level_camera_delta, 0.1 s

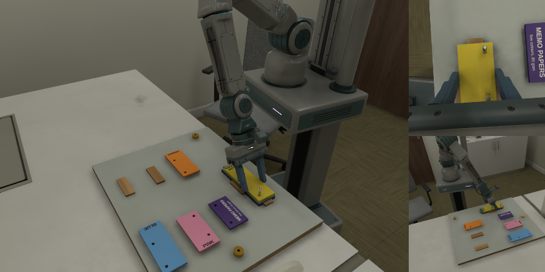R 137 597 666, 24 91 -35, -84 1 -55, 57. Base. Camera 645, 0 55 83, 100 0 0

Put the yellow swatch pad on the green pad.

R500500500499500500519 B500500500
